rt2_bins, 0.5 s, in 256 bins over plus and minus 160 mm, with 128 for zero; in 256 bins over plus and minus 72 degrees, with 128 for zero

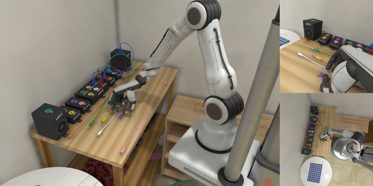R 543 67 864, -16 40 -90, 92 39 1, 6, tips 24 47 155, 25 87 157, 9 61 105, -14 57 94, -30 55 85. Base. Camera -112 773 1620, 50 -67 -55, -80 -60 1

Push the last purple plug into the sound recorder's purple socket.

0 126 132 111 128 128 128 243 128 128 128 128 128 128 128 128 128 128 128 128 128 128 128 128 128 128
